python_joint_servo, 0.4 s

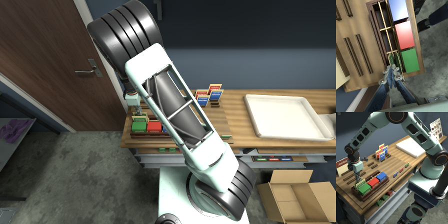R joints -50 43 -17 99 18 40 113, 438 306 943, 0 -1 -100, -100 0 0, 0. Torso joints 456. Base. Head 0 55. Camera -8 135 1581, 57 0 -82, 0 -100 0
arm.servo_j([-0.875, 0.757, -0.304, 1.735, 0.314, 0.700, 1.979])
arm.gripper.move(0.000)
torso.move(0.456)
base.move(0.000, 0.000, 0.000)
head.move(-0.001, 0.960)

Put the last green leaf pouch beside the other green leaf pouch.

arm.gripper.move(0.014)
